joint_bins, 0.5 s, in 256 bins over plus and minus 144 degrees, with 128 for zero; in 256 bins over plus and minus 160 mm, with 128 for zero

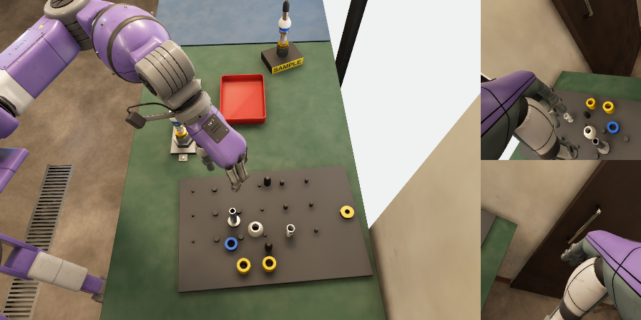R joints 135 30 -65 118 -96 110 -97, 417 -46 381, 0 0 -100, 100 0 0, 96, tips 15 -12 123, 21 106 124, 4 106 125, -13 107 122. L joints 135 84 -98 117 89 -63 14, 467 317 228, 0 0 -100, -94 35 0, 38, tips 14 -16 126, 22 -80 128, 7 -58 118, -10 -40 66. Torso joints 441. Base. Camera 610 33 806, -18 48 -86, 96 29 -4

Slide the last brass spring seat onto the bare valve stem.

128 128 128 128 128 128 128 255 128 128 128 128 128 128 128 128 128 128 128 128 128 128 128 128 128 128 128 189 128 141 125 123 117 125 129 132 105 128 128 128 128 128 128 128
